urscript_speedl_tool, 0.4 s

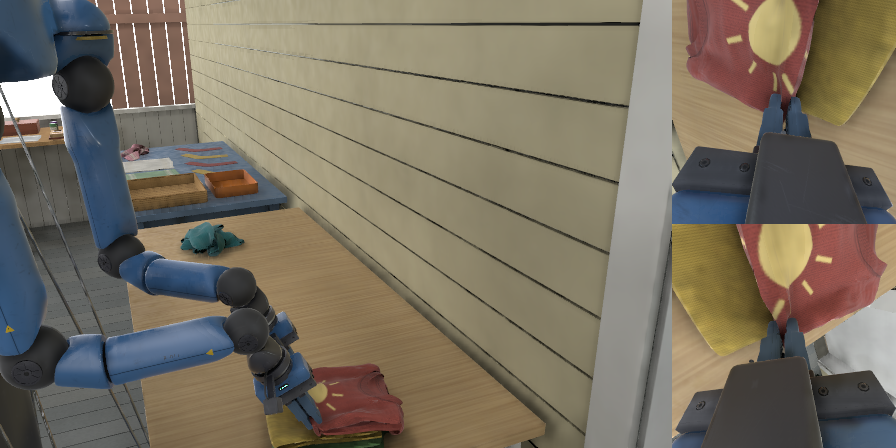R -62 678 902, 44 88 17, 87 -46 17, 8. L -99 677 1042, 46 89 3, -87 46 -20, 9. Base. Camera 753, -1 33 95, 100 3 0

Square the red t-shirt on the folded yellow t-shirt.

speedl(in_tool([0.000, -0.042, -0.023, -0.16, 0.01, -0.02]), a=5) # right
rq_move(235) # right
speedl(in_tool([0.001, 0.039, -0.020, 0.16, 0.00, 0.01]), a=5) # left
rq_move(232) # left
set_base([0.000, 0.000, 0.000])
